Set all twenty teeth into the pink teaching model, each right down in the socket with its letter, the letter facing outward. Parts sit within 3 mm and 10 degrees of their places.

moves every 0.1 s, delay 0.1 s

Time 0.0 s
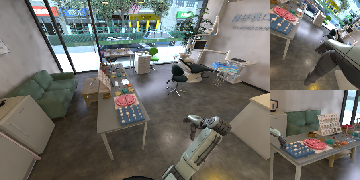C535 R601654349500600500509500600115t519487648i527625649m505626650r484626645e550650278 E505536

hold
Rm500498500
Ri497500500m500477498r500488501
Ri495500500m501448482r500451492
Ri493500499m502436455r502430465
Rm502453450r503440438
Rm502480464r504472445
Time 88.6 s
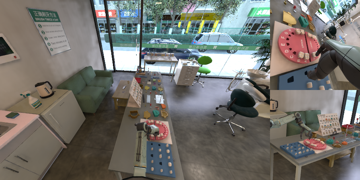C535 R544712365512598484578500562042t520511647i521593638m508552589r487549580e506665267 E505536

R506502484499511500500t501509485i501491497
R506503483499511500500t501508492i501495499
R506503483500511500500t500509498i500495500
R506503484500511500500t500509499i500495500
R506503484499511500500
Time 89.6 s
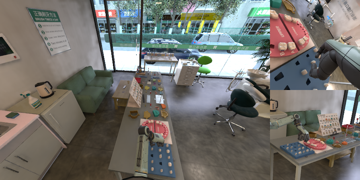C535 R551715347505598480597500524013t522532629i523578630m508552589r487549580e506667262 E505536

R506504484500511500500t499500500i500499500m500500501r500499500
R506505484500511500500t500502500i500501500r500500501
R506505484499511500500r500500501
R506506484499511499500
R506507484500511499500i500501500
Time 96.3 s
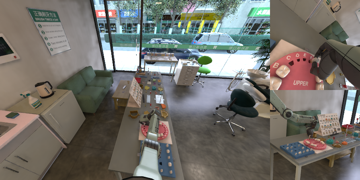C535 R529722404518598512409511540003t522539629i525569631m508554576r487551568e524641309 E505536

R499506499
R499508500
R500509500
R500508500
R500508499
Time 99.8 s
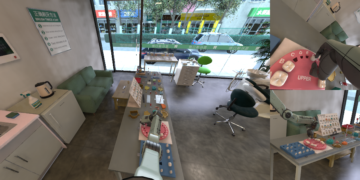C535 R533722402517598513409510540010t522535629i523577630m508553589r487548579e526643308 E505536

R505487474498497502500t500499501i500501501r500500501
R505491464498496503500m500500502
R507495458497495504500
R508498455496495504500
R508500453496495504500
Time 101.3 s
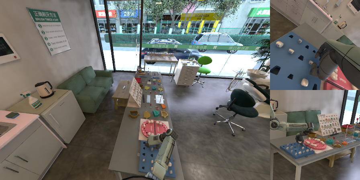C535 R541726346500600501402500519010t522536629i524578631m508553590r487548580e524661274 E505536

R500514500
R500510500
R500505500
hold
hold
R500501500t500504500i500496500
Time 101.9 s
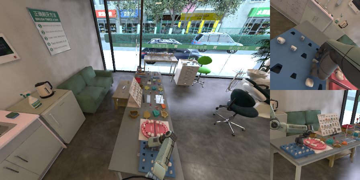C535 R541731345500600500402500519010t522536629i524577631m508553590r487548580e524661274 E505536

R500501501t500505500i500495500
Ri500495500
R500501500i501495500
Rt500496500i501495500
Ri501495500
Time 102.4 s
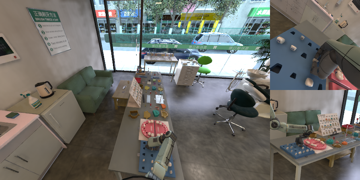C535 R541731346500600500402500519002t522540629i524571630m508553590r487548580e524661275 E505536

Rt500500499i499500500
Rt500504498i500499499m500500498r500500498
R500498500m500499496r500500496
R500494500t500505499i500497499
R500487500i501496498m500500496r500500496
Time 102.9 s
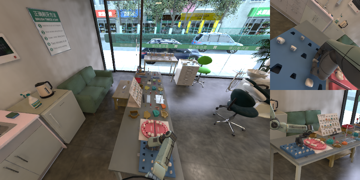C535 R541731345500600500402500519002t522539628i524569630m508552587r487548577e524661274 E505536

R500481501500501500500t501504499i501495498m500500496r500500497
R500480504500505500500t501504499m500500496r500500497
R499483509500513501500i501494498m500500496r500501497
R498487512500519502500t500504499m500500496r500501497
R498490515500523502500i501494497m500500496r500501497
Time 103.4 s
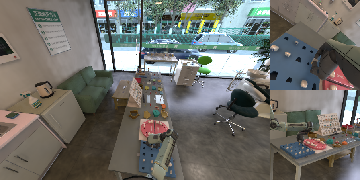C535 R540721348499600500405499532000t523541628i525568631m508552581r487549572e523662273 E505536

R497492516501526502500
R497493518502529502500m500501498r500501498
R497493518502531501500
R496494518502532501500
R496495518502532501500m500501499r500502498
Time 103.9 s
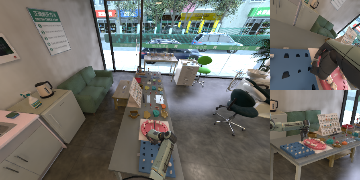C535 R539717358497600503436496576001t523541628i524568631m508553577r487550569e518665266 E505536

R496496518503532501500
R496497518503531500500
R496497516503529500500
R496497515503528500500
R496498514502526499500
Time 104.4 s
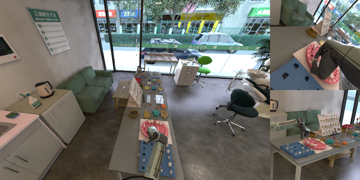C535 R537715368498600508489492599001t523541628i524568631m508554576r487552567e510667257 E505536

R496499513502524499500
R496499512502523499500
R496500512502523499500
R496499513502523499500
R495499513502523499500
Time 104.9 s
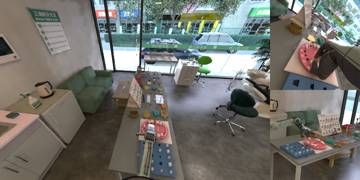C535 R535714375503599511534489593001t523541628i524568631m508554576r487552567e507668255 E505536

R495500513502523499500
R495501513501523499500
R495500513501524499500
R495500514501524498500
R495501513501522498500
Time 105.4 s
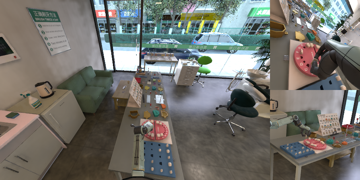C535 R533714381509599511568486572001t523541628i524568631m508554576r487552567e505666264 E505536

R496502511501520499500
R497504510501517499500i501494496
R497506508501514499500
R497511505500509500500
R499515502500504500500
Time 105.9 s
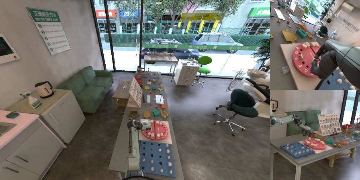C535 R531716388515598509589483541001t523541628i524568631m508554576r487552567e502662279 E505536

R500515501500502500500t499503500
R500512500t500501500i501496497r500499501
Ri501497498m500499502r500499503
Rt500501500m500499504r500498504
Rm500499504
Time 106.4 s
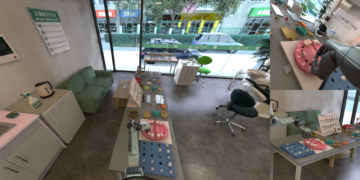C535 R531722388515598508591483539002t522540629i525568631m508554576r487551568e501661282 E505536

Rm500500503r500499502
R500501500
R500502499
R500503499
R500506499
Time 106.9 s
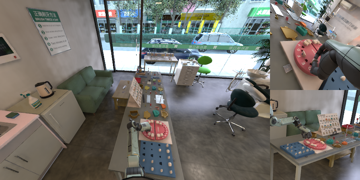C535 R531723388515598508591483539002t522540629i525568631m508553581r487550571e501661282 E505536

R500508500
R500508500
R500508500
R500509500
R500509500
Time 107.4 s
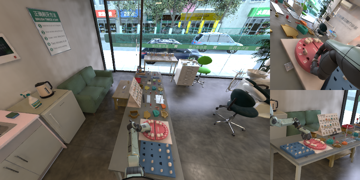C535 R531727388515598508591483539002t522540629i525568631m508553581r487550571e501661282 E505536

R500509500
R500508500m500500501r500500501
R500508499i500496497
Rt501502501i501495497m500500499r500500499
Ri501494497m500500498r500501498
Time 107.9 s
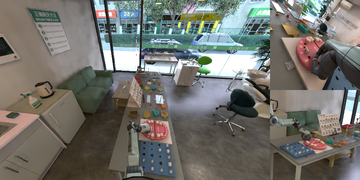C535 R531729389515598509591483539001t522541627i525569631m508553581r487550572e501660284 E505536

Rt501502501m500500497r500501497
R501506499i501496498r500500499
R500504499t500501500i500499499m500500501r500499501
R500502500t500499500i500501500m500500502r500499502
R501502500
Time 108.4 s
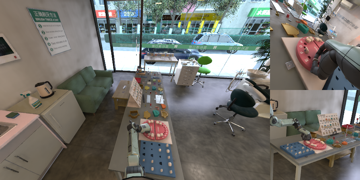C535 R531729388515599509591483539001t522542627i524570631m508553579r487550571e501660283 E505536

R501499500t500498500i500501500
R500493499t500498501i500501500
R500485498t500495501i499504500
R499479495500501500500i499506500m500500504r500499503
R498478489499503501500t500497501m500499506r500499505
